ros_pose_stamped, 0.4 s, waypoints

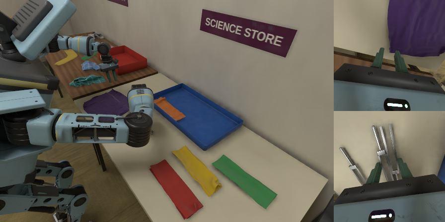R 527 -177 18, 1 0 -100, 100 0 1, 45. L 584 238 90, 0 -21 -98, -100 1 0, 29. Base. Camera 105 -842 714, 53 58 -62, 75 -66 2
right_pose: {position: {x: 0.5272, y: -0.1772, z: 0.0180}, orientation: {x: 0.708, y: 0.706, z: 0.002, w: 0.003}}
right_gripper: {position: 0.0453}
left_pose: {position: {x: 0.5844, y: 0.2380, z: 0.0904}, orientation: {x: 0.699, y: -0.708, z: 0.074, w: 0.076}}
left_gripper: {position: 0.0290}
base: {forward: 0.0000, left: 0.0000, turn_left: 0.000}

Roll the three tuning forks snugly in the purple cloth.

right_pose: {position: {x: 0.5274, y: -0.1600, z: 0.0443}, orientation: {x: 0.706, y: 0.708, z: 0.004, w: 0.000}}
right_gripper: {position: 0.0394}
left_pose: {position: {x: 0.5844, y: 0.2380, z: 0.0905}, orientation: {x: 0.699, y: -0.708, z: 0.072, w: 0.073}}
base: {forward: 0.0001, left: 0.0000, turn_left: 0.000}
